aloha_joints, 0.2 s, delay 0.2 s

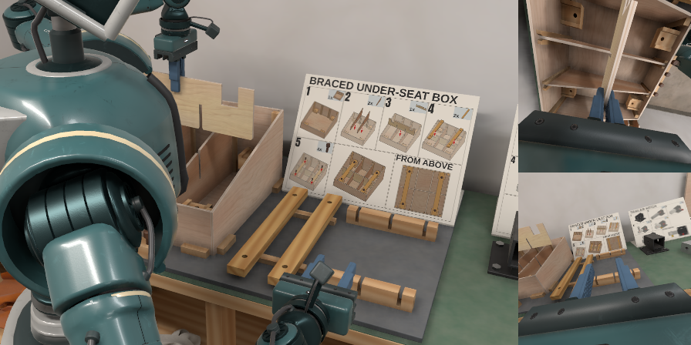R joints 18 52 -62 125 -76 -10 -65, 384 -29 182, 58 82 0, 82 -58 0, 40. L joints 78 122 -67 112 98 -100 -43, 194 567 296, -2 4 -100, -58 -81 -2, 6. Torso joints 500. Base. Camera 114 -761 723, 18 88 -44, 98 -20 1
[1.356, 2.124, -1.174, 1.961, 1.716, -1.741, -0.751, 0.05, 0.317, 0.900, -1.079, 2.179, -1.318, -0.182, -1.134, 0.36, 0.500, 0.000, 0.000, 0.000]

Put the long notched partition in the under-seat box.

[1.349, 2.161, -1.185, 2.017, 1.750, -1.728, -0.729, 0.00, 0.316, 0.901, -1.078, 2.179, -1.319, -0.181, -1.132, 0.36, 0.500, 0.000, 0.000, 0.000]
